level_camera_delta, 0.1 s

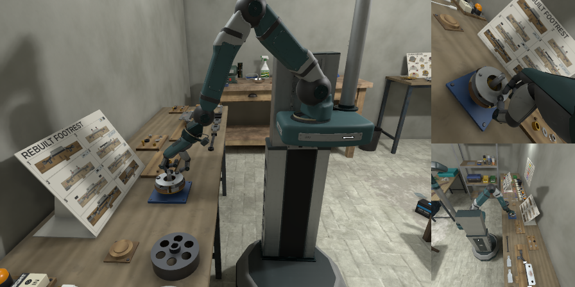R -160 449 797, 0 100 0, -99 0 -14, 10, tips 17 29 106, 18 64 108, 6 44 72. Base. Camera 508, -2 39 92, 100 4 0

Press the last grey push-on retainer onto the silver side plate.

R490490515500504500502t500498500i500501500m500500502 B500500500
